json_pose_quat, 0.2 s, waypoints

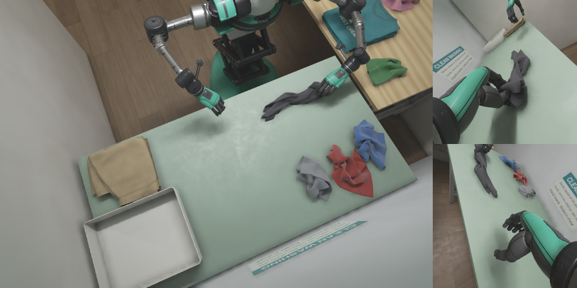R 458 -408 122, -1 0 -100, 71 70 0, 60, tips 15 9 124, 21 84 126, 4 84 125, -12 85 122, -27 87 109. L 570 122 51, 8 -33 -94, -23 91 -34, 0, tips 17 -48 120, 21 -63 126, 4 -60 125, -12 -54 122, -27 -56 109. Base. Camera 944 -578 1206, -27 10 -96, 40 92 -2
{"right": {"position": [0.458, -0.408, 0.122], "rotation": [0.003, -0.386, -0.922, -0.001], "gripper": 0.060, "thumb": [0.015, 0.009, 0.124], "index": [0.021, 0.084, 0.126], "middle": [0.004, 0.084, 0.125], "ring": [-0.012, 0.085, 0.122], "little": [-0.027, 0.087, 0.109]}, "left": {"position": [0.570, 0.122, 0.051], "rotation": [0.018, -0.122, 0.977, -0.172], "gripper": 0.000, "thumb": [0.017, -0.048, 0.120], "index": [0.021, -0.063, 0.126], "middle": [0.004, -0.060, 0.125], "ring": [-0.012, -0.054, 0.122], "little": [-0.027, -0.056, 0.109]}, "base": [0.000, 0.000, 0.000]}

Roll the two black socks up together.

{"right": {"position": [0.458, -0.408, 0.121], "middle": [0.004, 0.085, 0.125], "ring": [-0.012, 0.084, 0.122], "little": [-0.027, 0.086, 0.109]}, "left": {"position": [0.572, 0.132, 0.037], "rotation": [0.018, -0.123, 0.977, -0.171], "thumb": [0.019, -0.068, 0.109], "index": [0.020, -0.041, 0.117], "middle": [0.005, -0.052, 0.122], "ring": [-0.012, -0.055, 0.122]}}
